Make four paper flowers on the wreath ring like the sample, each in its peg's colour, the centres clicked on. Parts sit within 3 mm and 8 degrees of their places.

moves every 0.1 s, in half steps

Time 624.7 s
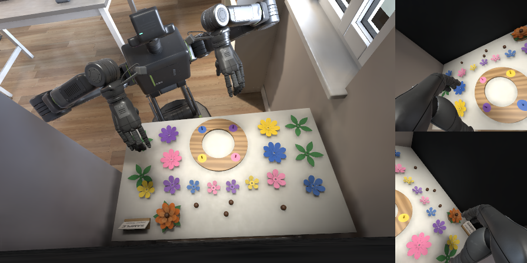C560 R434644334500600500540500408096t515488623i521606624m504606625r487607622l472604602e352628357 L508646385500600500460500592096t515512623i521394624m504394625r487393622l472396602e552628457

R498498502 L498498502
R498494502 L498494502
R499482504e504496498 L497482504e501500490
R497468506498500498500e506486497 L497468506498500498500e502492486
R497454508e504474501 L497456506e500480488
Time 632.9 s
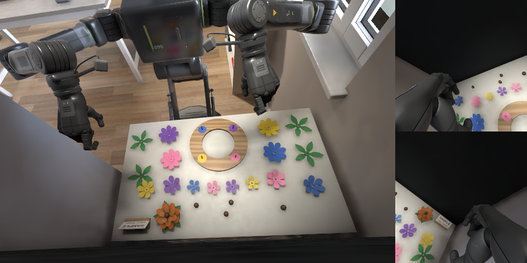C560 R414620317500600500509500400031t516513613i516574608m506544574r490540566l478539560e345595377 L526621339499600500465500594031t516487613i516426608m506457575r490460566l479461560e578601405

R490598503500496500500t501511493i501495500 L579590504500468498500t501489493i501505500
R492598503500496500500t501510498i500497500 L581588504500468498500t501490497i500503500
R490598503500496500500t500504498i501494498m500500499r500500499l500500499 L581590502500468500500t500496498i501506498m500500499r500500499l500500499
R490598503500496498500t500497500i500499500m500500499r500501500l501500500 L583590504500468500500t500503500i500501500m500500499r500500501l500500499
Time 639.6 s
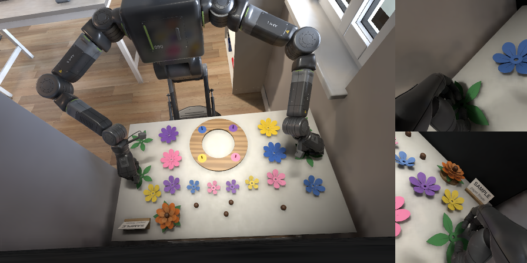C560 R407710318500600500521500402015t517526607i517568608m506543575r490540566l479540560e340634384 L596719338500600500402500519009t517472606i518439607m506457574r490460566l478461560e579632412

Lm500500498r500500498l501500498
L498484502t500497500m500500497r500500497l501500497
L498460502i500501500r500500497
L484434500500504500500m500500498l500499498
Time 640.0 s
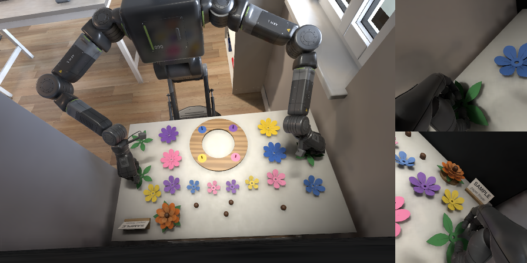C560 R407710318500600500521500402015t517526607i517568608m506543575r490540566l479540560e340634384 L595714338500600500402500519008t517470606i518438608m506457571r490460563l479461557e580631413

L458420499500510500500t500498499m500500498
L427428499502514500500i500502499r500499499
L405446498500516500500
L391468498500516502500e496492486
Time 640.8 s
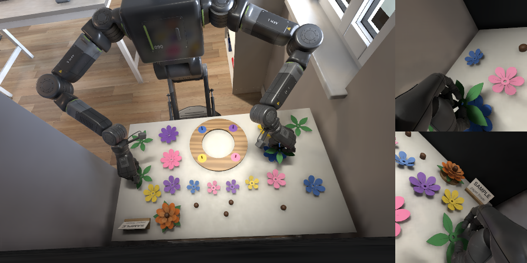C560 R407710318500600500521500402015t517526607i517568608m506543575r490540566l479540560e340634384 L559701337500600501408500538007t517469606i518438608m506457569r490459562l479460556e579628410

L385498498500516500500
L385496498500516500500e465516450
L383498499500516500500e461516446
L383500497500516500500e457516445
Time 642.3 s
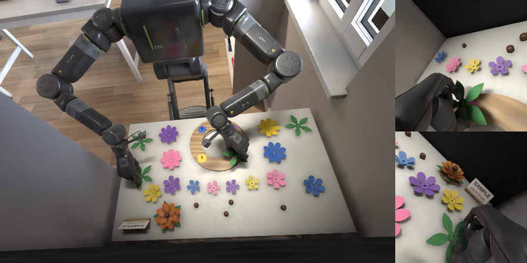C560 R406710318500600500521500402015t517526607i517568608m506543575r490540566l479540560e340634384 L517705336500600500418500557006t517469606i518439608m506457569r490459562l479460556e562639391

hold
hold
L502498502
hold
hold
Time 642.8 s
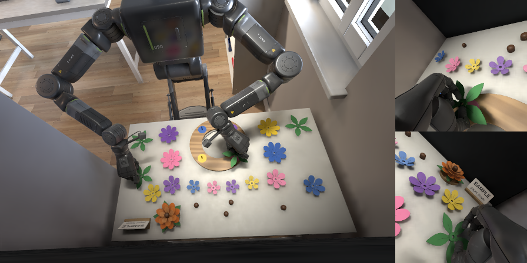C560 R407710318500600500521500402015t517526607i517568608m506543575r490540566l479540560e340634384 L517706336500600500418500557006t517469606i518439608m506457569r490459562l479460556e562639391

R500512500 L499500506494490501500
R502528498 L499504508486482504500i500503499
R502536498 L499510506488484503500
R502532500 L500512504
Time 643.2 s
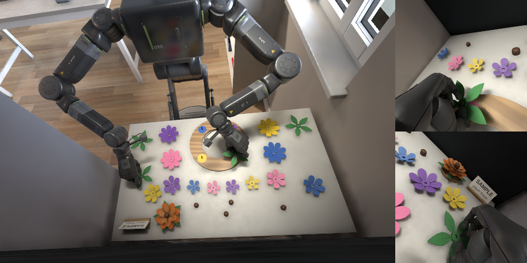C560 R407715318500600500521500402015t517526607i517568608m506543575r490540566l479540560e341637384 L517707336498600494413501549006t517469606i518439608m506457569r490459562l479460556e561641392

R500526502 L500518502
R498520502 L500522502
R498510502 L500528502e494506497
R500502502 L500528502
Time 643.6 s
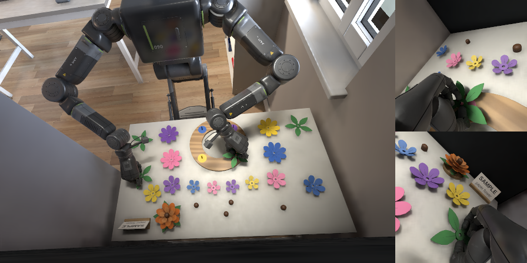C560 R407718317500600500521500402015t517526607i517568607m506543575r490540566l479540560e342639384 L517711336498600494413501549006t517469606i518439608m506457569r490459562l479460556e560643392

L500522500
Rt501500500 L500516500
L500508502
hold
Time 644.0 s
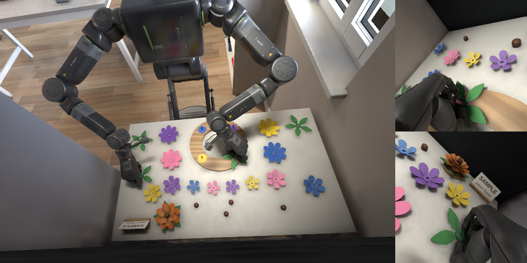C560 R407719317500600500521500402015t517526606i517568607m506543575r490540566l479540560e342639384 L517715336498600494413501549006t517469606i518439608m506457569r490459562l479460556e560644391

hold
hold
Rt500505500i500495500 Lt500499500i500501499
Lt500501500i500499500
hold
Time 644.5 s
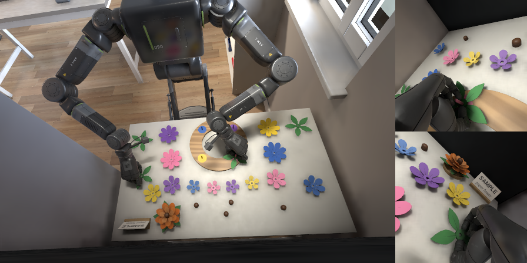C560 R407719317500600500521500402010t517529606i518565607m506543575r490540566l479540560e342639384 L517715336498600494413501549006t517469606i518439607m506457569r490459562l479460556e560644392

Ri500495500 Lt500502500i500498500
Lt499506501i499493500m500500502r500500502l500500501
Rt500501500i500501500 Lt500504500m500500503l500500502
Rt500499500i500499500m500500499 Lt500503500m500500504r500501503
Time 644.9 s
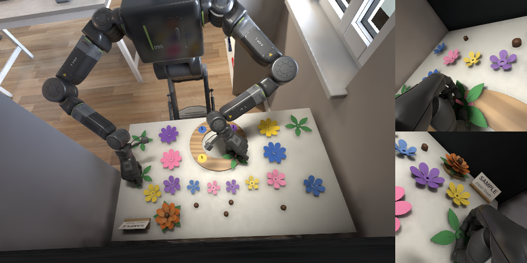C560 R407719317500600500521500402007t517531606i518562608m506543575r490540566l479540560e342639384 L517715336498600494413501549014t517474607i517434608m506457571r490459563l479460557e560644392

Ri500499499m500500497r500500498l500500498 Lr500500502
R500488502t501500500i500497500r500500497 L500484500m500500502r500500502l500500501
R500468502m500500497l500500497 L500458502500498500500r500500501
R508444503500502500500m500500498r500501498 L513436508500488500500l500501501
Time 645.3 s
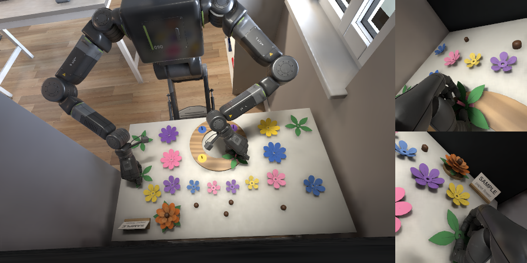C560 R407717318500600500521500402007t518530607i518561608m506543572r490540564l478540557e342638384 L517712336498600494413501549015t517474606i517432608m506457574r490459566l478460558e560643391

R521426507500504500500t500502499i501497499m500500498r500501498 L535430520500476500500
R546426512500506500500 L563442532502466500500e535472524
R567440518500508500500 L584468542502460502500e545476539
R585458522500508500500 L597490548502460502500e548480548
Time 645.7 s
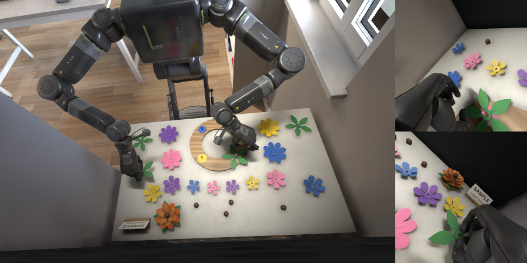C560 R414704320500600500517500401006t518531607i518561608m506543570r490541562l478540556e343634381 L528701341499600495405501530015t517474606i517432608m506457574r490460566l478461559e567638396

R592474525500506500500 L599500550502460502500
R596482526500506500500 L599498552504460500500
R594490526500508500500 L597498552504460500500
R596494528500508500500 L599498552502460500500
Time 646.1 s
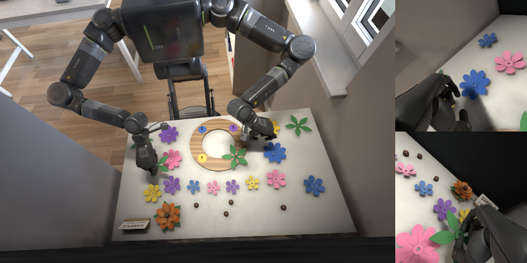C560 R432700324500600500512500401006t518531607i518561608m506543570r490541562l478540556e354637373 L547702351500600496400500504015t517474606i517432608m506457574r490460566l478461559e576635407

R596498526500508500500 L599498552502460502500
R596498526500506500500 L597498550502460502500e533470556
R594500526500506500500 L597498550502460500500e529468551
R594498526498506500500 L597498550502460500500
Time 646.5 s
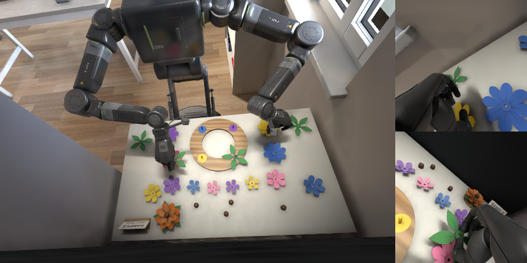C560 R451700329500600500508500400006t518531607i519561608m506543570r490541562l478540556e371641367 L566702361500600498403499477015t517474606i517432608m506457574r490460566l478461559e582630418

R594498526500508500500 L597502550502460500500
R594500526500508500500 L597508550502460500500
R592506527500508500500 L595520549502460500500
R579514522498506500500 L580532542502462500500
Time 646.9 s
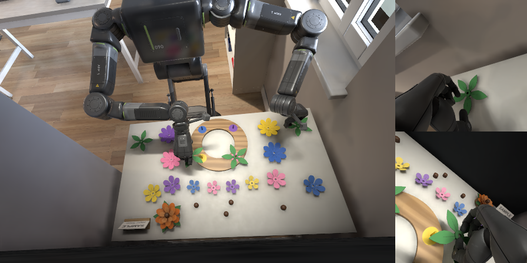C560 R470701334500600500502500400006t518531607i519561608m506543570r490541562l478540556e390645365 L585704370500600499412499452015t517474606i517432608m506457574r490460566l478461559e586626427

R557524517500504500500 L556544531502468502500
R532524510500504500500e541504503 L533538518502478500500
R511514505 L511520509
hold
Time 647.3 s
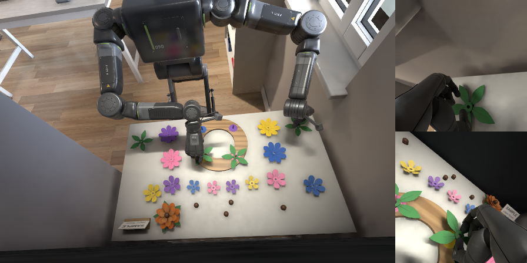C560 R478705336499600500499500400006t518531606i519561608m506543570r490541562l478540556e399646365 L594711374499600500421499438015t517474606i517432608m506457574r490460566l478461559e585627427

L496498502500500500500
hold
R498498500500498498500 L498500502
R498500500497496494500 L498508500
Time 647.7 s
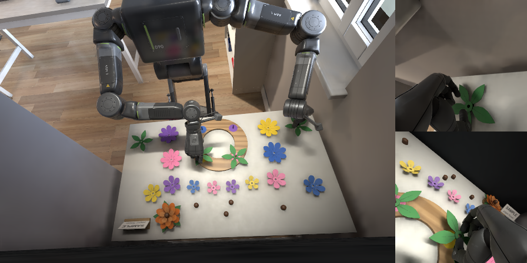C560 R478705336500600500500500400006t518531606i519561608m506543570r490541562l478540556e399646365 L594711375499600500421499438015t517474606i517432608m506457574r490460566l478461559e585627427

R496504500495494489500 L496518499500498498500
R496506500494494485500 L496526499
R494508499494494485500 L498528500
R496510500497496490500 L498524500
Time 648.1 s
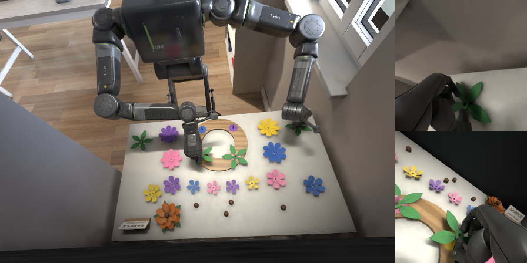C560 R478706335508600497503497400006t518531606i519561608m506543570r490541562l478540556e394647366 L593716374500600500422500438015t517474606i517432608m506457574r490460566l478461559e584630425

R498514502 L498518502
R498518502 L498510502
R498522500
R498526500
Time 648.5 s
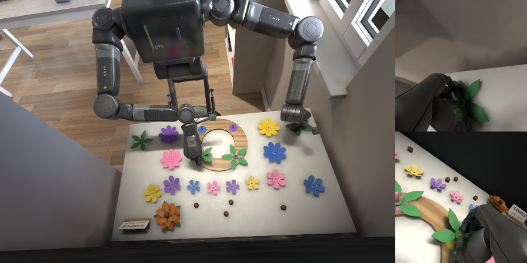C560 R477710336510599496504496400006t518531606i519560608m506543570r490541562l478540556e393649367 L593719374500600500422500438015t517474606i517432607m506457574r490460566l478461559e584631425

R498528502
R498524502 Li500500501
R500518500
Li500499502
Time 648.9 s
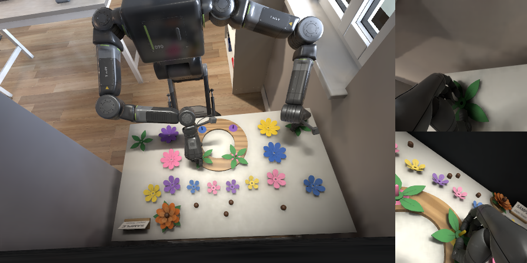C560 R478715336510599496504496400006t518531606i519560608m506543570r490541562l478540556e394651368 L593719374500600500422500438015t517474606i517432607m506457574r490460566l478461559e584631425

R498502500
hold
Lt499500501
Li499499501
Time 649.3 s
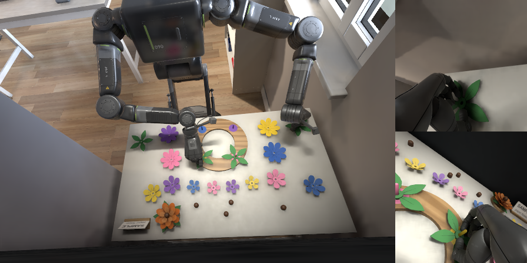C560 R477715336510599496504496400005t518531606i519560608m506543570r490541562l478540556e394651368 L593719374500600500422500438015t517474606i517432608m506457574r490460566l478461559e584631425

Ri500499499 Lt500495500i500505500
Rt500499500i500500501
Ri500501500
Rt500498500i500502500 Li500505500
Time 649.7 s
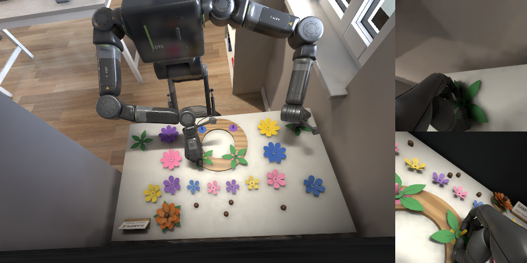C560 R477715336510599496504496400006t518531606i519561608m506543570r490541562l478540556e394651368 L593719374500600500422500438009t517470606i518436607m506457574r490460566l478461559e584631425

Rt500497500i500504499 Li500499500
Rt500496500i500505500 Lt500499500i500499500
Rt499495500i499506500m500500502r500500502l500500502 Lt500501500i500501500m500500499
Rm500500503 Lt500501500i500503500m500500498r500500498l501500498
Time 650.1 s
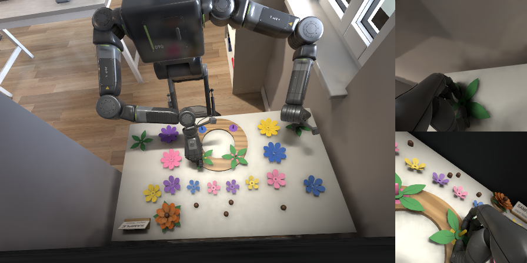C560 R477715336510599496504496400013t518527606i518566608m506543570r490541562l478540557e394651368 L593719374500600500422500438007t517469606i518437607m506457574r490460566l478461559e584631425

Rm500500504 Lm500500497r500500497
Rr500500502l500500501
R498486500l501500501 L496484500500502502500t500499500m500500498r499500498l500499498
R498462500 L496458499500506502500
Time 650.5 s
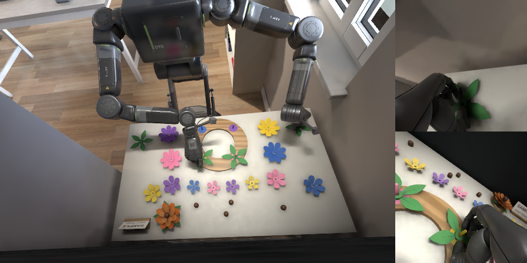C560 R477715336510599497504496400016t517525606i518568608m506543574r490541565l478539559e394651368 L593718375500600500422500438007t517470606i518438607m506457571r490460563l479461557e584631425

R488436503500494500500t500501500r500499501 L486432500500514500500i500502500
R469422512500486502500l500500501 L464424502500528498500m500500499
R442434521500480502500 L440432504500538500500t500499499
R417460531500478504500 L420448502500544500500t500498499i500503499r500499499
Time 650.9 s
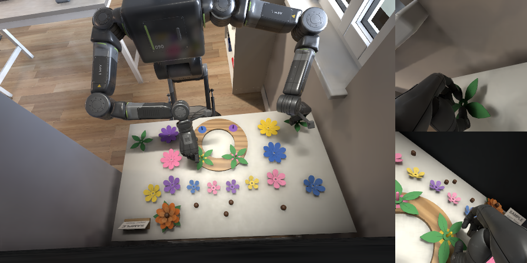C560 R473702337509600497512496401015t517525606i518568608m506543574r490540566l479539560e386644365 L588706374500600500413500451007t517469606i518439608m506457570r490460562l478460556e586625430

R400486535500478504500e391482518 L409468501500544500500
R396496535500478504500 L405480500500542500500
R396500537500476504500 L403488500500542502500e496506484
R396500537500476504500 L404494502500542500500e493510477
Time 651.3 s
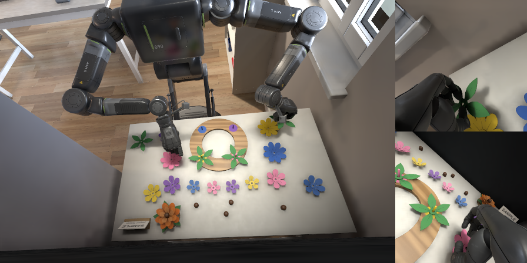C560 R453701344507600498527496404015t517526606i518568608m506543574r490540566l479539560e364640369 L570701374500600500402500478006t518469606i518439608m506457569r490459562l478460556e586625429

R396500535500478504500 L403496500500544500500
R396500535500478504500 L403498500500544500500
R396500535500478504500 L403498500500542502500
R394500536500478504500 L402500502500542500500
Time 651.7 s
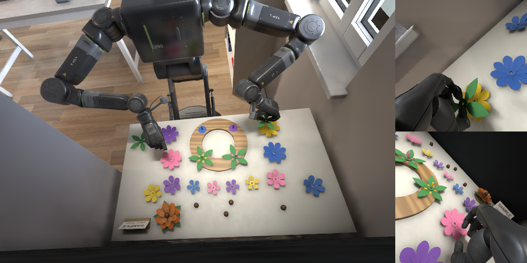C560 R433701351505600499541497409015t517526606i518568608m506543574r490540566l479539560e344633380 L551701374500600500400500507006t518469606i518439608m506457569r490459562l478460556e584629423

R394502536500478504500 L402498502500544500500
R394506538502478504500 L402500502500544500500e474532451
R396514537502478504500 L403500500500544502500
R402526535500478504500 L403502500500542502500
